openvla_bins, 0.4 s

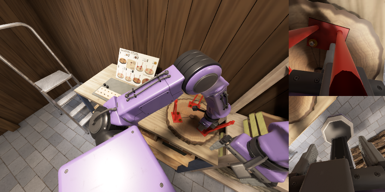R 283 220 323, 0 66 75, 53 64 -56, 94. L 364 203 614, 4 69 72, -80 45 -39, 9. Base. Head 58 49. Camera 665, 0 -66 -75

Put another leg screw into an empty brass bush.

128 128 128 128 128 128 255 128 127 127 128 128 128 66 128 128 128 128 128
